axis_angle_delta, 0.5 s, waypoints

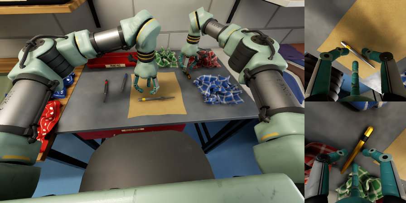R 663 -253 806, 0 0 -100, -3 100 0, 42, tips 0 -29 147, 25 15 147, -25 14 147. L 467 -15 844, -1 0 -100, 96 -28 -1, 37, tips 0 27 147, 23 -13 147, -23 -13 147. Base. Head -5 51. Camera 102 -7 1211, 62 -5 -78, -8 -100 0

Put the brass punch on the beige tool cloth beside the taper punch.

right position: 0.0 0.0 -0.4; gripper: 4.3; index: 0.0 0.0 0.0; middle: -0.1 0.0 0.0
left position: 6.1 6.6 0.6; rotation: 0.00 0.00 -1.00 35.0; gripper: 3.8; thumb: 0.0 0.0 0.0; index: -0.1 0.0 0.0; middle: -0.1 -0.1 0.0
base: 0.0 0.0 0.0
